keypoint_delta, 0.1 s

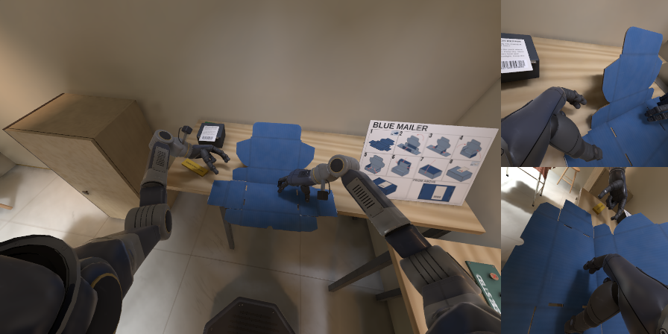R 169 628 407, 0 100 0, -89 1 46, 96, tips 15 -9 124, 23 102 125, 6 102 125, -10 40 66, -21 39 60. L -122 580 518, 70 58 -42, -33 -26 -91, 82, tips 15 0 125, 24 -97 126, 6 -97 125, -10 -40 65, -21 -39 59. Base. Camera 665, 0 75 66, 100 0 0

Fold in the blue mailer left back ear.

R505501506502500519498499486t500500500i500499500m500499500r500501501l500500500 L507501499473529504485513493t500498500i500501500m500503500r500500501l500500501
